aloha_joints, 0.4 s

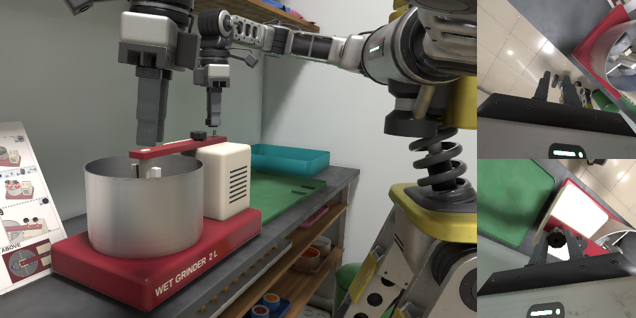R joints 102 31 -94 100 -80 90 -134, 433 -99 268, 0 0 -100, -39 92 0, 34. L joints 99 69 -86 108 -87 97 45, 421 330 291, 10 1 -100, 10 -100 0, 25. Torso joints 425. Base. Camera 269 735 348, 12 -97 -20, -99 -13 3
[1.733, 1.208, -1.497, 1.888, -1.512, 1.699, 0.783, 0.23, 1.777, 0.546, -1.642, 1.747, -1.392, 1.575, -2.346, 0.30, 0.425, 0.000, 0.000, 0.000]

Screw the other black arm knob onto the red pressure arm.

[1.733, 1.209, -1.497, 1.888, -1.513, 1.699, 0.783, 0.23, 1.771, 0.556, -1.668, 1.774, -1.403, 1.545, -2.339, 0.21, 0.425, 0.000, 0.000, 0.000]
